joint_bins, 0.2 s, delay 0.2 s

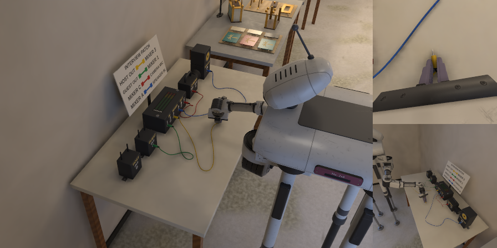R joints 102 89 -105 99 55 -71 86, 566 -517 15, 10 -50 -86, -98 -19 0, 11. Torso joints 637. Base. Camera 105 1022 1361, 30 -70 -65, -92 -40 0

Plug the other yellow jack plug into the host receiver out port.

130 133 132 149 130 125 127 1 129 128 128 128
